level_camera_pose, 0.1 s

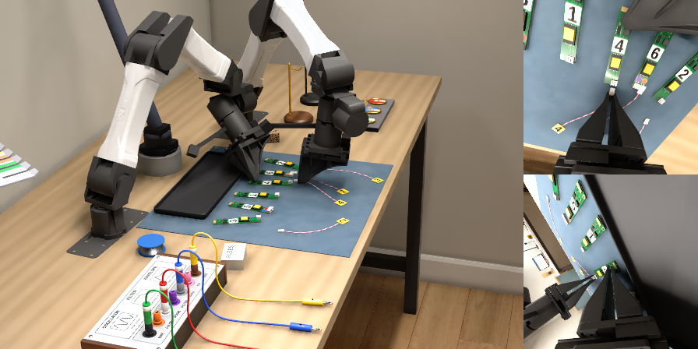R -45 809 1711, 55 69 -47, -53 72 44, 3. L 58 807 1695, -13 99 1, 14 1 99, 7. Camera 823, -1 43 91, 100 3 0
R489702678555569453447572544003 L514702674487599501514501599007

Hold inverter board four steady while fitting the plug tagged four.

R489702678555569453447572545003 L514702674486599501514501599000
